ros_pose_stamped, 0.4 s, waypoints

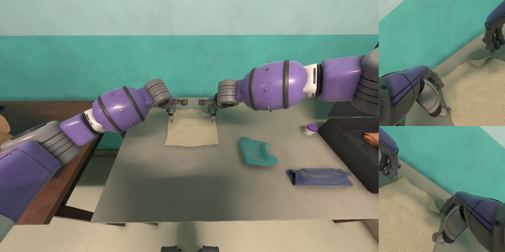R 601 -106 98, 1 0 -100, 100 0 1, 52, tips 15 13 124, 21 80 125, 4 81 125, -12 81 121. L 601 82 98, 1 0 -100, -100 0 -1, 51, tips 15 -14 125, 21 -80 125, 4 -80 125, -12 -81 122. Base. Head 0 49. Camera 161 0 520, 66 0 -75, 0 -100 0
right_pose: {position: {x: 0.6014, y: -0.1061, z: 0.0977}, orientation: {x: 0.708, y: 0.706, z: 0.005, w: 0.005}}
right_gripper: {position: 0.0521}
right_thumb: {thumb_x: 0.0149, thumb_y: 0.0133, thumb_z: 0.1244}
right_index: {index_x: 0.0207, index_y: 0.0801, index_z: 0.1252}
right_middle: {middle_x: 0.0038, middle_y: 0.0807, middle_z: 0.1253}
right_ring: {ring_x: -0.0122, ring_y: 0.0812, ring_z: 0.1215}
left_pose: {position: {x: 0.6010, y: 0.0823, z: 0.0979}, orientation: {x: -0.708, y: 0.706, z: -0.004, w: 0.004}}
left_gripper: {position: 0.0515}
left_thumb: {thumb_x: 0.0147, thumb_y: -0.0136, thumb_z: 0.1248}
left_index: {index_x: 0.0206, index_y: -0.0799, index_z: 0.1252}
left_middle: {middle_x: 0.0040, middle_y: -0.0801, middle_z: 0.1254}
left_ring: {ring_x: -0.0123, ring_y: -0.0806, ring_z: 0.1217}
base: {forward: 0.0000, left: 0.0000, turn_left: 0.000}
head: {pan: 0.001, tilt: 0.852}

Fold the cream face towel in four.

right_pose: {position: {x: 0.6157, y: -0.1060, z: 0.0171}, orientation: {x: 0.707, y: 0.707, z: 0.004, w: 0.004}}
right_gripper: {position: 0.0520}
right_thumb: {thumb_x: 0.0149, thumb_y: 0.0126, thumb_z: 0.1242}
right_index: {index_x: 0.0208, index_y: 0.0799, index_z: 0.1252}
left_pose: {position: {x: 0.6147, y: 0.0805, z: 0.0178}, orientation: {x: -0.708, y: 0.707, z: -0.003, w: 0.004}}
left_gripper: {position: 0.0519}
left_thumb: {thumb_x: 0.0154, thumb_y: -0.0131, thumb_z: 0.1243}
left_index: {index_x: 0.0206, index_y: -0.0798, index_z: 0.1252}
left_middle: {middle_x: 0.0040, middle_y: -0.0802, middle_z: 0.1253}
base: {forward: 0.0000, left: -0.0002, turn_left: 0.000}
